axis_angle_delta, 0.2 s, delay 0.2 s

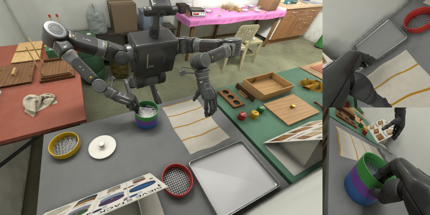R 346 -235 86, 23 31 -92, 50 77 39, 0, tips 15 39 124, 23 54 125, 6 53 126, -10 42 56, -22 42 51. L 540 52 178, 0 0 -100, -100 0 0, 96, tips 15 12 123, 21 -106 124, 4 -106 125, -13 -107 122, -28 -104 102. Base. Camera 952 -387 736, -62 32 -72, 41 91 5

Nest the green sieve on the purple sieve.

right position: 0.1 0.0 0.1; rotation: -0.66 0.60 -0.45 0.1; gripper: 0.6; thumb: 0.0 -0.4 0.0; index: 0.0 0.4 0.0; middle: 0.0 0.4 0.1; ring: 0.0 -0.1 0.0; little: 0.1 -0.1 0.1
left position: 0.0 0.0 0.0
base: 0.0 0.0 0.0
